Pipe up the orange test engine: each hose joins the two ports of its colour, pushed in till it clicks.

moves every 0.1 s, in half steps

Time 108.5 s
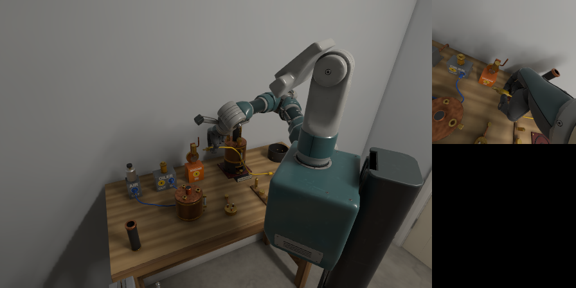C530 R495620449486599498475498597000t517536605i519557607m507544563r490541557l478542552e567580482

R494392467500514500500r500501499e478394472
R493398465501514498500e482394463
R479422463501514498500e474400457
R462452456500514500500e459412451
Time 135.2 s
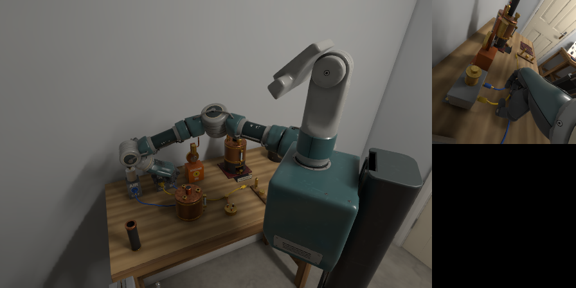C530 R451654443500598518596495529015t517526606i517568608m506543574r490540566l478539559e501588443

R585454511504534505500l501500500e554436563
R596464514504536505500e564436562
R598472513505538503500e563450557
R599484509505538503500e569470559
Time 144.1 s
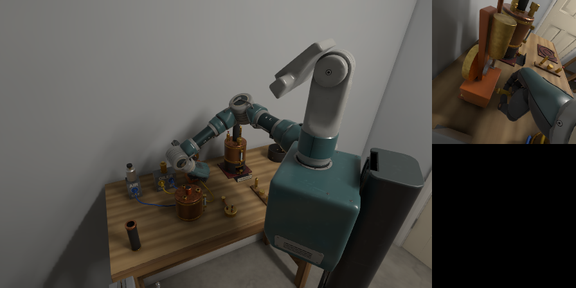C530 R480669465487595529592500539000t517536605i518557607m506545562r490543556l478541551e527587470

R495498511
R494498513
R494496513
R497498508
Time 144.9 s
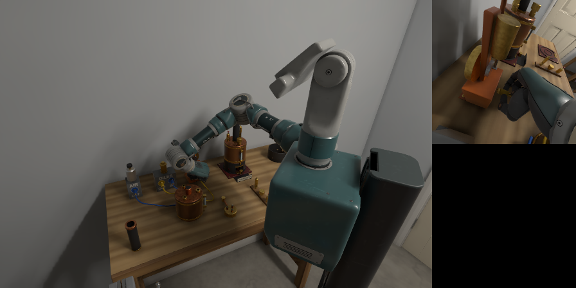C530 R480669466487595529592500539000t517536605i518557607m506545562r490543556l478541551e527588470

Rt503514493i503485491
Rt499500500i500499500
Rt500499500i500501500
Rt501499500
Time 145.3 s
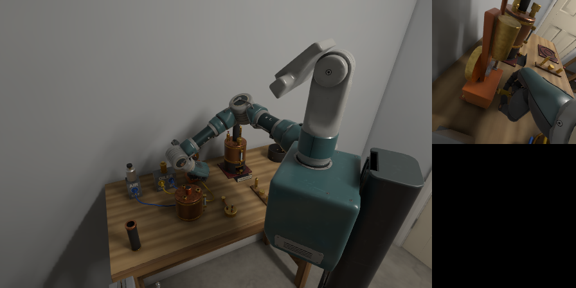C530 R480669466487595529592500538003t516535605i518560608m506545562r490543556l478541551e527588470

Rt501498500i500500499
hold
R503498492497502498500
R507496483493502495500
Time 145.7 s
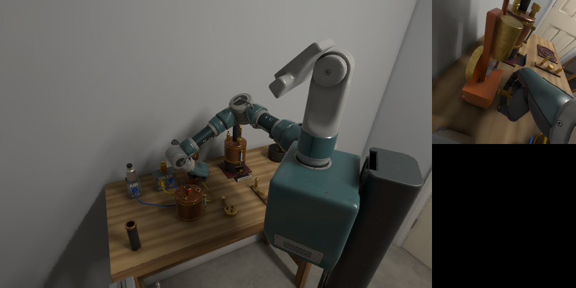C530 R480669466489595528593500537005t517533605i518560608m506545562r490543556l478541551e527588470

R509496480489502495500i500499499
R509496480488502496500
R509498484492500497500t500501499
R504500491497500498500t500501500m500500501
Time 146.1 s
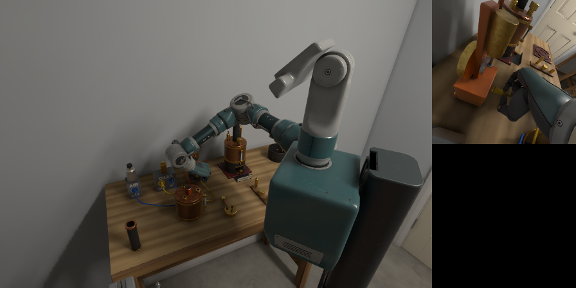C530 R482669462491597521593500537004t517533605i518559607m506545562r490543556l478541551e528588470

Ri500501500m500499505r500498503l501498503
R501498498t501500501i500502501m500499506r500498506l500498505
Rt501499501m500500506r500499505l500499504
R501498498t500504501i500496501m500499508r500500507l500499506
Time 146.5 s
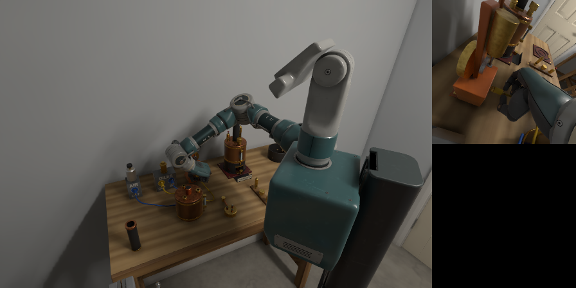C530 R482669462492597521593500537004t517533606i518561608m506544569r490541561l478540555e528588470

R498498499
Rt500504500i500495500
R498498499t501498500i501494500
R497498500t502507495i502490494m500500499r500500499l501501499
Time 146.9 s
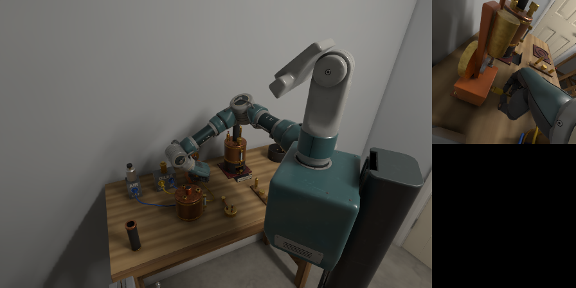C530 R481668462492597521593500537000t517536607i518557609m506543574r490541566l478539559e528588470

R495498504t503517488i504482486m500500497r500500497l501501498
R491498513t504527479i506476477l501500497
R484498526t504528478i507474476m500500497r500500497l500500497
R483496534t504528478i507473476m500500497r500500497
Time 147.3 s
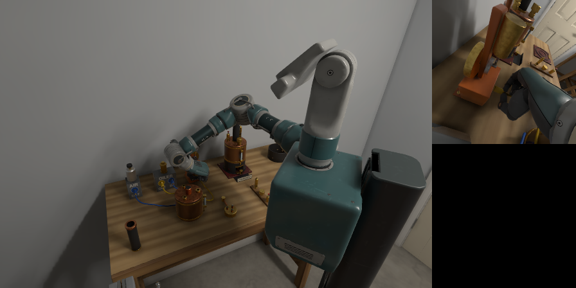C530 R480668463493598520593500537000t518538606i518557608m507543571r490541562l479539556e527588470

R482494536t504528478m500500497l500500498
R481496541i508471475m500500497r500500497l501501498
R482500543t505526477i508469474m500500497l501501498
Rm500500497r500501497l500501498
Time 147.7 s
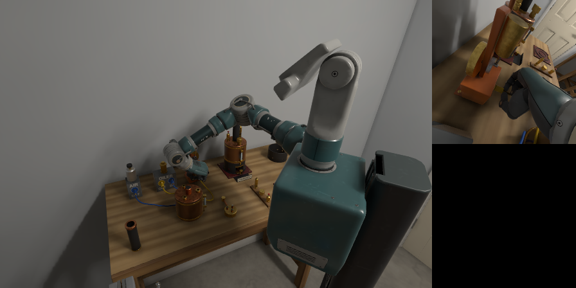C530 R480668463493598519593499537000t517541606i518560609m507543567r491541559l479540554e527589469

R485500546
Rm500501497r499501498l500501498
hold
hold
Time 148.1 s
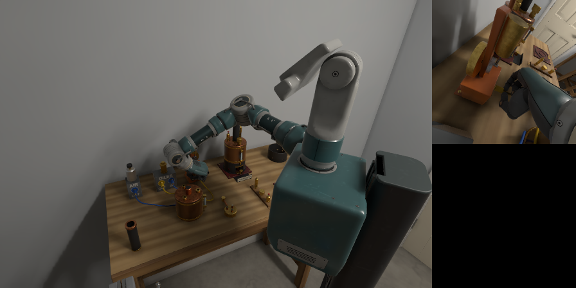C530 R479668463493598519593499537000t517541606i518560609m507544563r490542557l479541551e527589469

R494500530m500501499r500501499l500501499
R497504508500500500500
hold
R497504510
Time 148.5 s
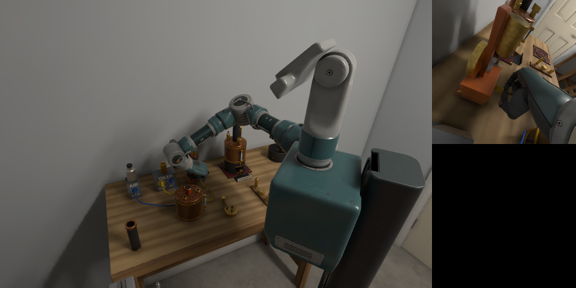C530 R480668463493598519593499537000t517541606i518560609m507545563r490542556l478542551e527589470

R498502513500500500500
hold
R497502510
R499502509
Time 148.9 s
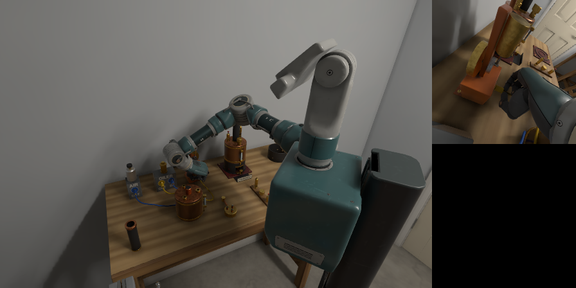C530 R480668463493598519593499537000t517541606i518560609m507545563r490542556l478542551e527589470

R501502506
R500502503
hold
R502502501
hold
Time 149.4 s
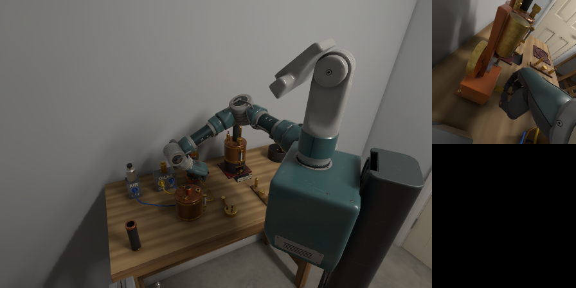C530 R480668463493598519593499537000t518541606i518560609m507545563r490542556l478542551e527588470

hold
R500502503t504523480i507470477
R499502504t502510492i504483489m500499504r500499502l501498502
R498502506t499489501i499506498m500500507r500498506l501497507
Rt498477502i498519499m500499510r500498509l501498508
Rt497474502i497522500m500498505l500499506
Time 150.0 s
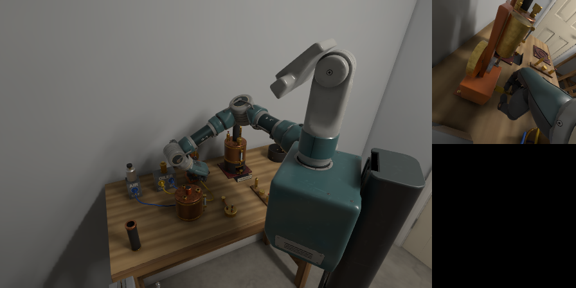C530 R480669464493598519593499537009t517531607i517565607m507544570r490540562l479539557e527589470

Rt498484501m500499505r500500504l500500502
R502492494t500495499i500504500l500500501
R504480491
R506466485
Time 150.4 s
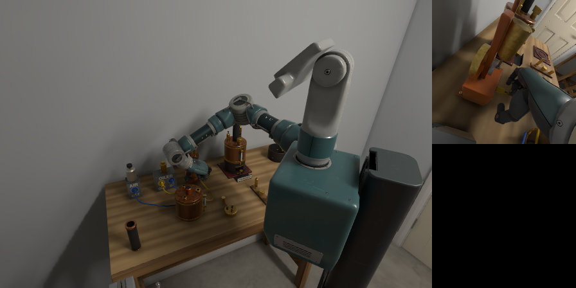C530 R479667464493598519593499537031t516516607i516579608m507543575r490540566l479539559e527588470

R503452478500496500500i500499500
R494442467500486500500e494448488
R484440454497476500500e483440478
R467440447496462499500e479452475
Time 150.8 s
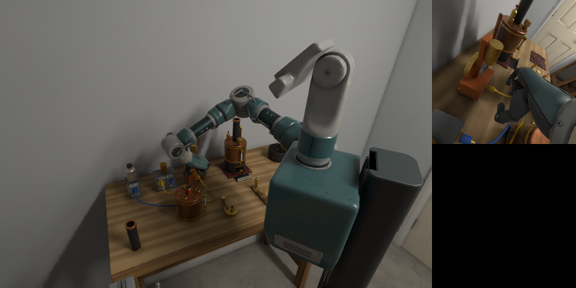C530 R478656457491598517589500546030t516516607i516579608m507543575r490540566l479539560e526578468

R455442446495452497500e474460471
R449446444495448497500e469448461
R448452439495448497500e468448455
R452466429495450497500
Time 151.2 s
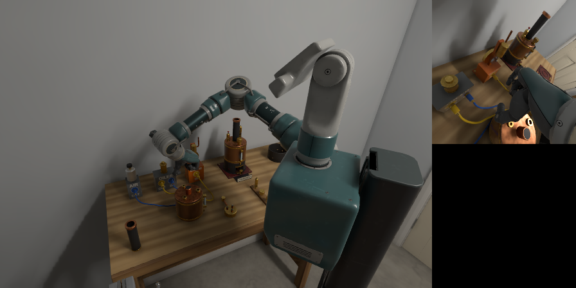C530 R467644445489599510566500575030t516516607i516579608m507543575r490540566l479539560e520568460

R452482422495452497500
R450492415498456496500
R449500410500458497500
R451502406498456496500
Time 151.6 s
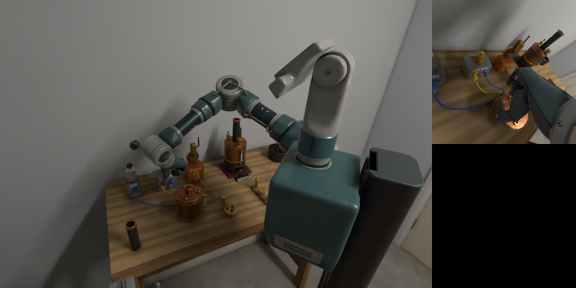C530 R457642427490599504537500593030t516516607i516579608m507543575r490540566l479539560e511566449

R453502408498456496500
R453502408498458499500
R453502408498458499500
R452502409500458497500e462520443
